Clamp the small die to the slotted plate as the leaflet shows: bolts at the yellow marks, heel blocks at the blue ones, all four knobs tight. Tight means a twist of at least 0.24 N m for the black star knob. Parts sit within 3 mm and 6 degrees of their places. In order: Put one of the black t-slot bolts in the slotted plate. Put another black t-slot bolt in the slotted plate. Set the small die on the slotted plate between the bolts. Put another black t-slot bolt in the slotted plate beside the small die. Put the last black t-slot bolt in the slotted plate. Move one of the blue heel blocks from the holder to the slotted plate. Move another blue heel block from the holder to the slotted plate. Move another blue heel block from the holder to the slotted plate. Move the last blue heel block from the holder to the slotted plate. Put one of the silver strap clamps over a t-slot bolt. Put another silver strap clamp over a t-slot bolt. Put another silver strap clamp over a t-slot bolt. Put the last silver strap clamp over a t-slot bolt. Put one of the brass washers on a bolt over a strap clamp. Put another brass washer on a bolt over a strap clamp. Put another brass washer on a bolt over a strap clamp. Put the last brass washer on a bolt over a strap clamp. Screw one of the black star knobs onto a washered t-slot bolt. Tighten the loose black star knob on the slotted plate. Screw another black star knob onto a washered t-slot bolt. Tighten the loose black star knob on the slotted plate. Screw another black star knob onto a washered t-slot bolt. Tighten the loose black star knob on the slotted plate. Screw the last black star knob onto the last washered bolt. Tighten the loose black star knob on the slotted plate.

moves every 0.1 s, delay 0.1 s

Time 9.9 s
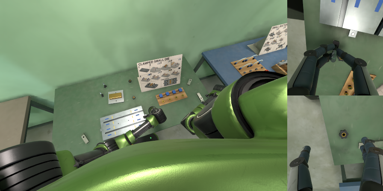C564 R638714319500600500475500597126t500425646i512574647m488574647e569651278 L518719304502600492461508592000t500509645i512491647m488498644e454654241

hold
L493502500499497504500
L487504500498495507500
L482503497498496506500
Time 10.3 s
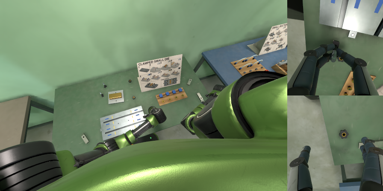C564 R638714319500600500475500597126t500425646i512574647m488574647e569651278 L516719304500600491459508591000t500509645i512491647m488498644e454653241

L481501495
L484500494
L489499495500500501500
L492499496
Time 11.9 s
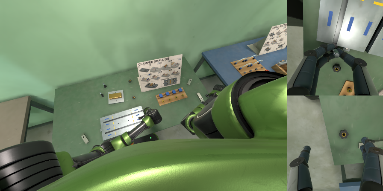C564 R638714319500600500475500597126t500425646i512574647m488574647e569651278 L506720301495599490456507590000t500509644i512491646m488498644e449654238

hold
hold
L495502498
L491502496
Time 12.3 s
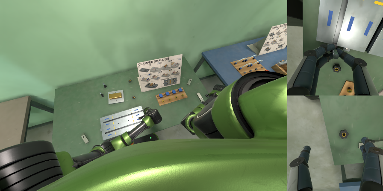C564 R638714319500600500475500597126t500425646i512574647m488574647e569651279 L507720302495599490456507590000t500509644i512491646m488498644e449654239

L486501494
L483500493t500496498i500503500
L476500491
L470500489
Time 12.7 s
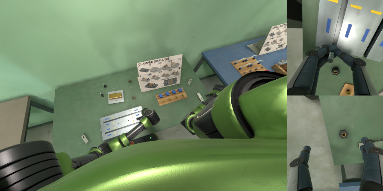C564 R637714319500600500475500597126t500425646i512574647m488574647e569651278 L502721300495599490456507590000t500506643i512496645m488498644e446655236

L461500487t500497499
L456500485
L452500484
L451500483t500497499i500503499
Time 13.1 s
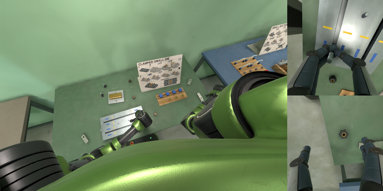C564 R638714319500600500475500597126t500425646i512574647m488574647e569651278 L489721296496599490456507590000t500505643i512496645m488497644e437654229

L451500483
L451500483t500497499m500502500
L451501483
L451501483
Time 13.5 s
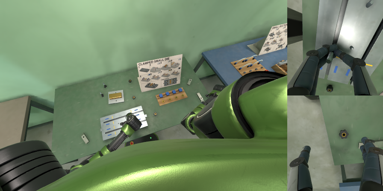C564 R638714319500600500475500597126t500425646i512574647m488574647e569651279 L470721290496599489456508590000t500505643i512497645m488498644e426651213

L450501483t500496499
L450501482i500503499
L450501482
L452501483
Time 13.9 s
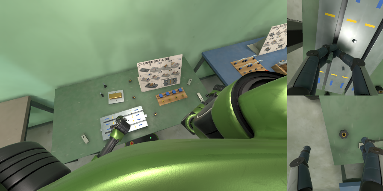C564 R638714319500600500475500597126t500425646i512574647m488574647e569651279 L455721285496599490456508590000t500504643i512497645m488498644e424648202

L457501485
L465501487
L477501491
hold
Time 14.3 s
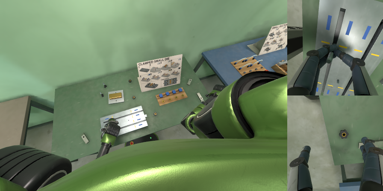C564 R638714319500600500475500597126t500425646i512574647m488574647e569651279 L441721281496599490456507590000t500504643i512497645m488498645e431643190

hold
hold
hold
L497501498
L496501497
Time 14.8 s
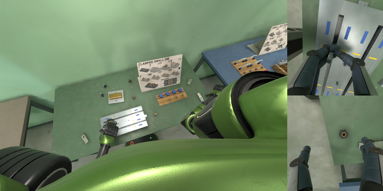C564 R638714319500600500475500597126t500425646i512574647m488574647e569651279 L439721280496599490456507590000t500504644i512497645m488498645e433643187

hold
hold
hold
R499494499t500504500i500496500m500496500 Lt500496498m500502499
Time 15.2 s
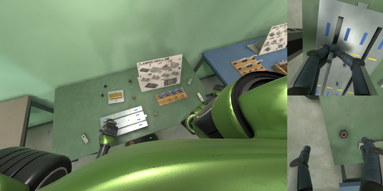C564 R638714319500600500475500597126t500425646i512574647m488574647e569651279 L438721280495599490456507590000t500505644i512497645m488498645e434642187

R499489499501500499500t500512500i500488500m500488500 Lt500501500i500498500m500497501
R499485499501499499500 Lt500510501i500489501m500488502
R499486498t500511499i500489499m500489499 Lt500517502i500483501m500482502
R499490498t500511499i500490499m500490499 Lt500518502i500483501m500481502
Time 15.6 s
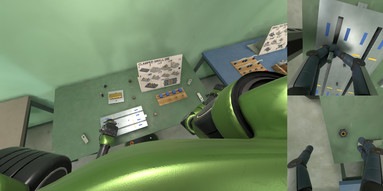C564 R638711319501600500475500597112t500435646i512564647m488564647e569651278 L438721280495599490456507590000t500506643i512495645m488497645e434642187

R499495499t500511500i500489500m500489500 L499499499t500517502i500486501m500483501
Rt500512500i500488500m500488500 L499490500t500514502i500494501m500492501
Rt500513500i500487500m500487500 L499479501t500511502i500499500m500498500
Rt500512500i500488500m500488500 L499466501t500502501i500501500m500502500
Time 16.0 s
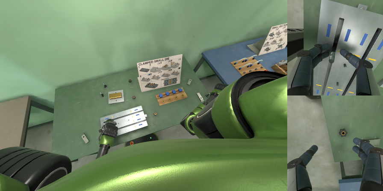C564 R638709319501600501474500597084t500449645i512550647m488550647e568651278 L438719280495599490456507590031t500526645i512478647m488477647e434642187

Rt500512500i500488500m500488500 L499457501500499500500t500496500
Rt500512500i500488500m500488500 L493451504500496500500
Rt500512500i500488500m500488500 L485449510500492499500
Rt500512500i500488500m500488500 L468455521500485499500t500498500
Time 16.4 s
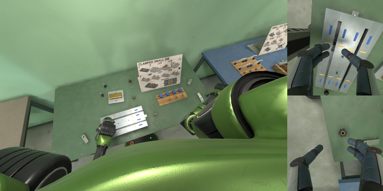C564 R638709319501600501474500597059t500461646i512538647m488538647e569651278 L437706280495599490455507589029t500524646i512479647m488479647e435641185

Rt500508500i500492500m500492500 L453464531500478500500
Rt500509498i500493499m500493499 L439473534500474500500
Rt500503500i500497500m500497500 L431479530501473501500
Rt500507498i500495499m500495499 L425481519501473501500
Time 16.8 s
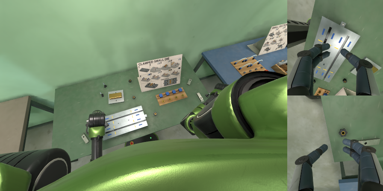C564 R638709319501600501474500597036t500473645i512527646m488527646e568651278 L423692290499599490436507576027t500523646i512479647m488479647e447647197

Rt500517494i500486496m500486496 L423481507501472501500
Rt500503500i500497500m500497500 L423481493501472501500
Rt500510497i500491498m500491498 L425481482501471501500
Rt500490504i500506502m500506502 L427481472501472502500
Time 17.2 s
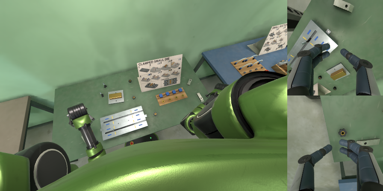C564 R638709319501600501474500597014t500486642i512517644m488517644e569651278 L397685294503600491414507551027t500522646i512479647m488479647e451653217

L430482466501472502500
L433483460501473502500
Ri500503501m500503501 L435483456501473502500
L438483452501474502500
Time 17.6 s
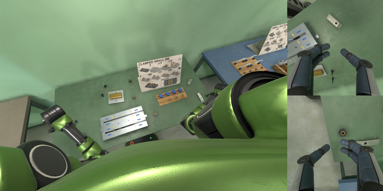C564 R638709319501600501474500597027t500477645i512522646m488522646e569651278 L373679283504600495402505519027t500522646i512479647m488479647e446655229

L440483449500474502500
L443484446500475503500
L445484443500476503500
L448484440500477503500
